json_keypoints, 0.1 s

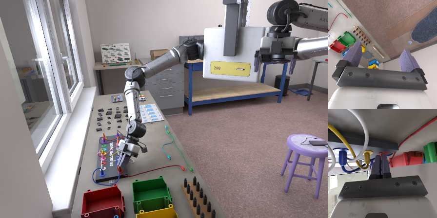R 642 -329 48, 64 -8 -77, 12 99 0, 3. L 431 220 482, 0 0 -100, 0 100 0, 94. Base. Camera 1225 250 634, -80 -47 -37, -49 87 -4
{"right": {"points": [565.2, -319.6, 139.8, 640.2, -340.2, 47.7, 642.9, -317.7, 47.7]}, "left": {"points": [430.9, 220.3, 602.5, 431.0, 277.1, 482.4, 431.1, 163.1, 482.5]}, "base": [0.0, 0.0, 0.000]}

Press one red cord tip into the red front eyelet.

{"right": {"points": [564.0, -319.0, 133.4, 636.9, -338.3, 39.5, 639.3, -318.4, 39.4]}, "left": {"points": [429.4, 220.7, 602.2, 429.4, 277.6, 482.2, 429.5, 163.6, 482.3]}, "base": [-0.1, -0.1, 0.000]}
